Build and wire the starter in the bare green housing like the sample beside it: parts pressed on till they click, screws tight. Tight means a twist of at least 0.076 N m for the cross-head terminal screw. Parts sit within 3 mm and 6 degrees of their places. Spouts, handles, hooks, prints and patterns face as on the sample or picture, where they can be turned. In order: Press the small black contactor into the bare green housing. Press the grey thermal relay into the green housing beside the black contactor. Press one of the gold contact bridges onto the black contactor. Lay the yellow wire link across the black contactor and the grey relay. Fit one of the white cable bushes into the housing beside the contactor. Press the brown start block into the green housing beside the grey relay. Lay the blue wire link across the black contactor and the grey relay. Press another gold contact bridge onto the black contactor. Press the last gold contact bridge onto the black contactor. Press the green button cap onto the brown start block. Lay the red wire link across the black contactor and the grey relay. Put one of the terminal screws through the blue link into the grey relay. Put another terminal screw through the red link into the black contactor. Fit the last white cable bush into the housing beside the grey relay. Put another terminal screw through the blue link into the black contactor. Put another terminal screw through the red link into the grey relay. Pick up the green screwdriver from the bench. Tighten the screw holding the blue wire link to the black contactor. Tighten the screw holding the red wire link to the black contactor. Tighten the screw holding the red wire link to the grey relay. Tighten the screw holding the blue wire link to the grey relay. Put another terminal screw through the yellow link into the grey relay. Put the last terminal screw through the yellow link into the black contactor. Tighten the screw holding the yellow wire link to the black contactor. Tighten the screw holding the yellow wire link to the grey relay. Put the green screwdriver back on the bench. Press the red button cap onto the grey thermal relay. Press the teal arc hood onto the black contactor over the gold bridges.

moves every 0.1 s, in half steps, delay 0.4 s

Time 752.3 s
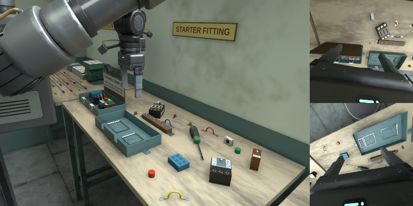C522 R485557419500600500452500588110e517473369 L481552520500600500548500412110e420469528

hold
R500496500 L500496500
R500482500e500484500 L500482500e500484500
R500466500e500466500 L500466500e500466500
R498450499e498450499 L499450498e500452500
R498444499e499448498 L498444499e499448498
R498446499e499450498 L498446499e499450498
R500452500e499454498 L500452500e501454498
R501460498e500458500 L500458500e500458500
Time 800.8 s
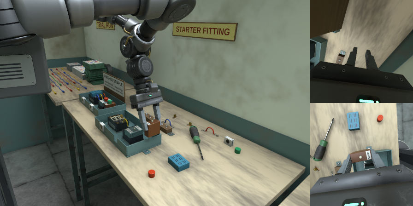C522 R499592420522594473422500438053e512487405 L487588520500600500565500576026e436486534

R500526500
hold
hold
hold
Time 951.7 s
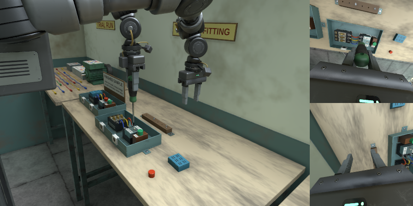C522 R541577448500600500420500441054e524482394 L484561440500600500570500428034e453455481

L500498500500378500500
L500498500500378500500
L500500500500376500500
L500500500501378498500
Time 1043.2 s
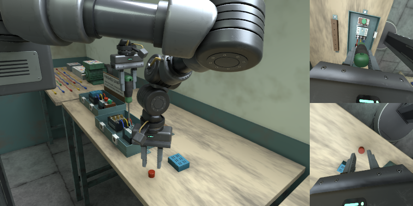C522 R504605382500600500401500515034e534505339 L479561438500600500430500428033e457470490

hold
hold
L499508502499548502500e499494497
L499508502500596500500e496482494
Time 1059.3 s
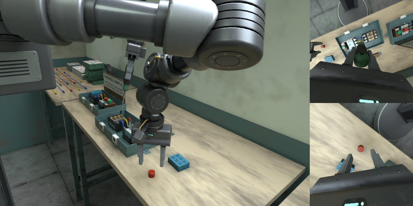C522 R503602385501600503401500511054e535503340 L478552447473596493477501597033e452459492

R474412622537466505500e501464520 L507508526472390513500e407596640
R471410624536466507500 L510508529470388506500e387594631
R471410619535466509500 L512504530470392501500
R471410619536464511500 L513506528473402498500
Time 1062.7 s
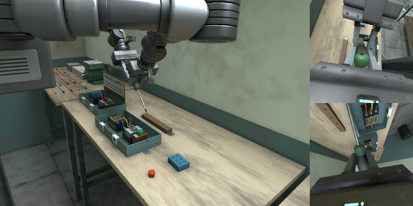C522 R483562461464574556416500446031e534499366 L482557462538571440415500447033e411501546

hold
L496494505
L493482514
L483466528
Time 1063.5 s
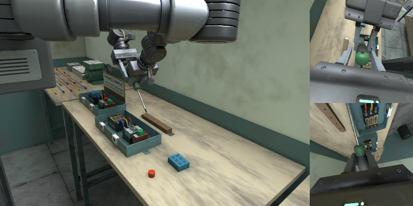C522 R483562461463574556416499446031e534499366 L481554465539571441416501446053e408499548

R501500498 L495488509
L499498502
hold
hold
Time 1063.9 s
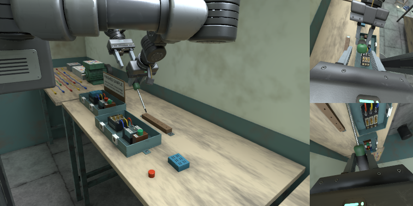C522 R483562461464574556416500446031e534499366 L476545472539570441416501446053e400493551

hold
hold
R512506496499504497500
R527516491493506495500
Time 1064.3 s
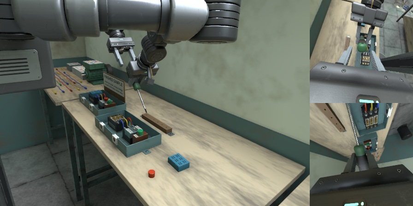C522 R483562461463574556416499446031e534499366 L476544472539571441416501446053e399493551

R551532483486512493500e501488496
R571546475481518489500e503486497 Le501498498
R595562467473524486500e500488500
R609570459468526484500e499490508
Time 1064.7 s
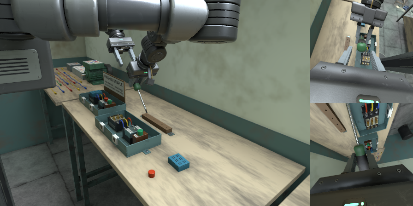C522 R485564460466576556415500448031e534499366 L476545472539571441416501446053e399493551

R617578456465528485500e500498517
R619578455463528486500e497504526
R619576457462530488500e492504538
R617576456461530490500
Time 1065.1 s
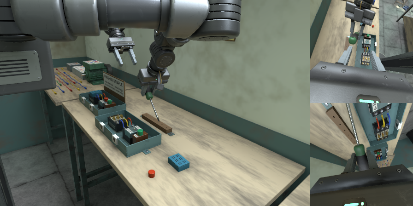C522 R502575454480586546408499461031e534497366 L476544472539571441416501446053e399492551

R615574455463528490500
R608574455464526493500
R591568461468524494500
R572558471475520497500
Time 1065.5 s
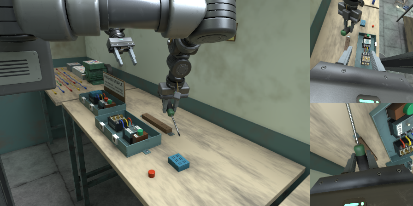C522 R526590445494597525402499480031e533498372 L476544472539571441416501446053e399493551

R545542483484512498500
R525528490490506498500
R508520496
R503520499
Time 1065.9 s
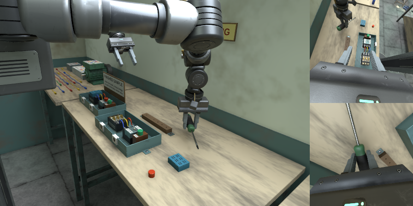C522 R545604438499600504400499496031e529505383 L476545472539571441416501446053e399493551

R500522500
R500526500
R500520500
R498512499
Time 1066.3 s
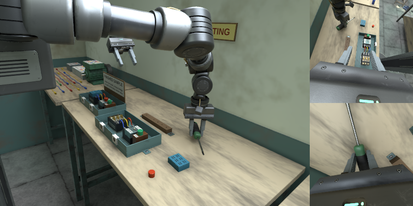C522 R548609436500600500400500499031e527509388 L476544472539571441416501446053e399493551

hold
hold
R500500500
hold
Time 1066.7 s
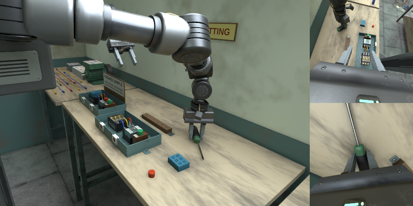C522 R548613436500600500400500499031e526512389 L476545472539571441416501446053e399493551

hold
R500500500500500500516
hold
hold
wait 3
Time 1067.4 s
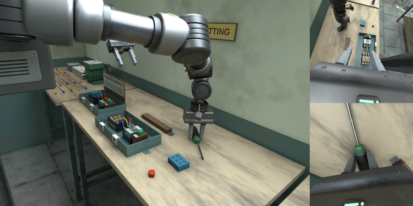C522 R548613436500600500400500499031e526512389 L476545472539571441416501446053e399493551

R500494500
R500486500
R500468500
R497450497
R490438488e517448472
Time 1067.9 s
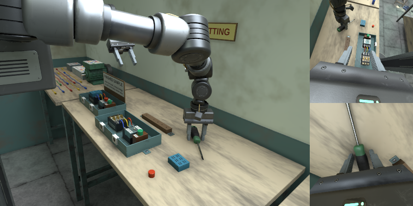C522 R548613436500600500400500499047e526512389 L476545472539571441416501446053e399493551

R477440470500502500500
R458454446500504500500
R439474424500506500500
R425492404500508500487
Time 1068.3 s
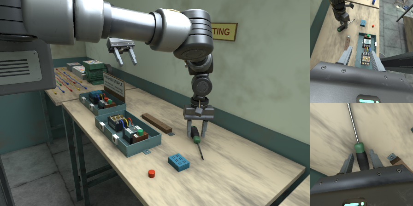C522 R548606436500600500400500499047e529505385 L476545472539571441416501446053e399493551

R416504394499510502500e518498400
R409510389499510502500e512504404
R408510387499510502500e507504407
R408512387499508502500
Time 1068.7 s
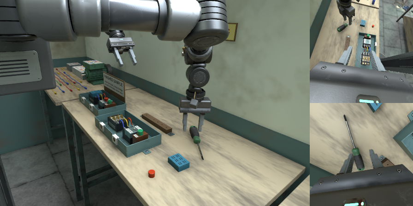C522 R538598425501600500400501502047e534500369 L476545472539570440416501446053e399493551

R411512390499508502500
R418516399499508502500
R436516419500508500500
R454518445
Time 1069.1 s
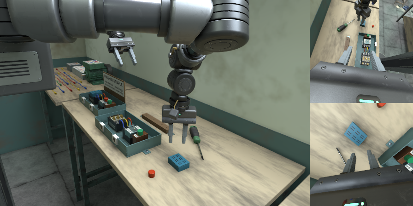C522 R521600403501600500400501508034e535501350 L476545472539571440416501446053e399493551

R474516471
R488512487
hold
hold
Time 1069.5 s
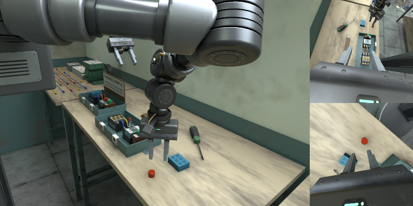C522 R506603385501600501401500514034e534506338 L476544472539571441416501446053e399493551

hold
R499510497497502501500
R499522497
R498534499
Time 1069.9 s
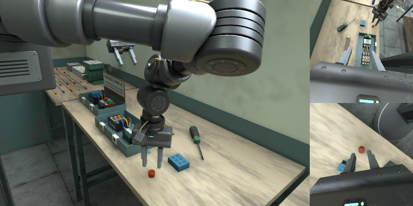C522 R504605382500600501401500514034e534507337 L476545472539571441416501446053e399493551

R500538500e499520504
R498532499
R500518500
R498508499
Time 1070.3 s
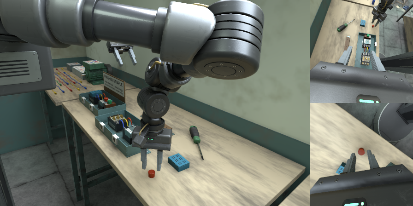C522 R504608382500600499401500515034e534510338 L476545472539571441416501446053e399493551

R500502500
hold
R500500500500500500466
hold
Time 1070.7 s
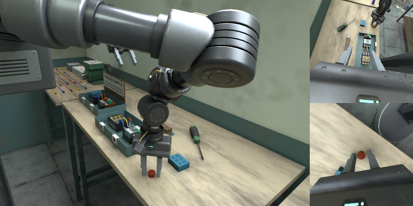C522 R504613382500600499401500515034e533512339 L476545472539571441416501446053e399493551

hold
hold
hold
hold
R500490500
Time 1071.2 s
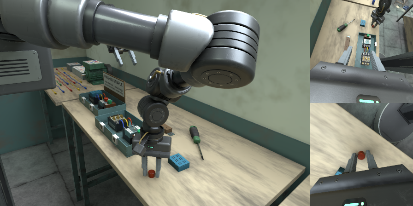C522 R504613382500600499401500515020e533512339 L476545472539571441416501446053e399493551

R499478502
R497460509500496500500
R492450521500490500500
R485442546500478500500
R473442571500468500500
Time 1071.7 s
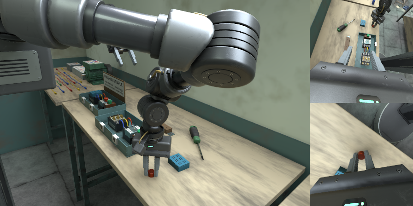C522 R504611382500600500401500515020e534511339 L476545472539571441416501446053e399493551

R463448599500456500500
R457456616498446499500e494464647
R455462626497442501500e479464654
R454464628500442500500e470466645
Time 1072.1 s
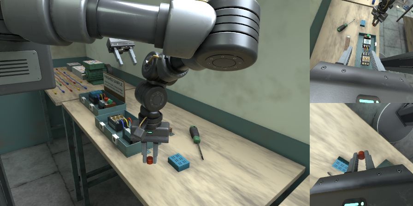C522 R501600390500600500400500501020e535504348 L476544472539571441416501446053e399493551

R457474616502446501500e464476619
R461488599502454501500
R472506571500466500500
R483516547500478500500
